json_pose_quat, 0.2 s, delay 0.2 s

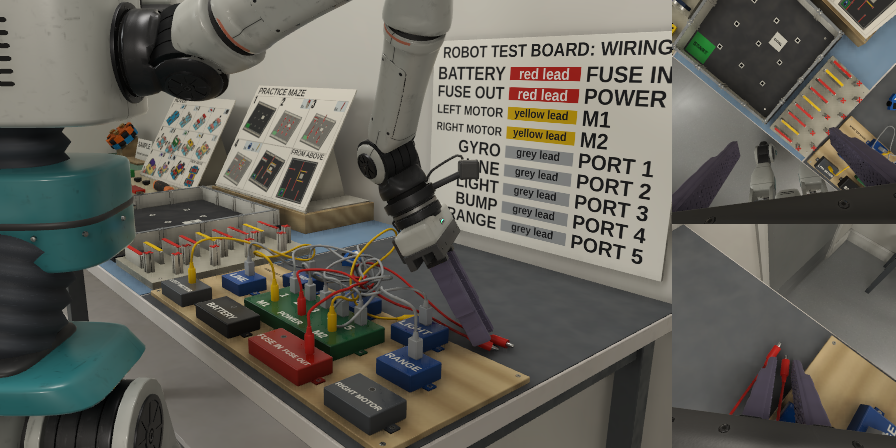R 48 -600 27, -15 -48 -86, -96 30 0, 21. L 439 -43 330, 0 0 -100, 0 -100 0, 128. Base. Camera -709 -447 364, 97 4 -25, 4 -100 0
{"right": {"position": [0.048, -0.600, 0.027], "rotation": [0.209, 0.573, -0.777, 0.155], "gripper": 0.021}, "left": {"position": [0.439, -0.043, 0.330], "rotation": [0.000, 1.000, 0.001, 0.000], "gripper": 0.128}, "base": [0.000, 0.000, 0.000]}

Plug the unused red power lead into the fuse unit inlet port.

{"right": {"position": [0.048, -0.600, 0.021], "gripper": 0.000}}
